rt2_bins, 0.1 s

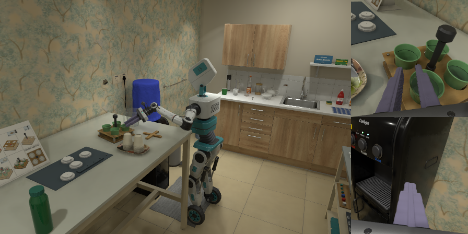R 488 -270 777, 72 63 -28, 66 -75 0, 0. L 341 733 1186, 52 71 -47, 85 -44 29, 24. Base. Camera -999 2051 1920, 52 -78 -34, -83 -56 2

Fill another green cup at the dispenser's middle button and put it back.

0 128 128 128 128 128 128 254 128 145 130 127 125 128 202 128 128 128
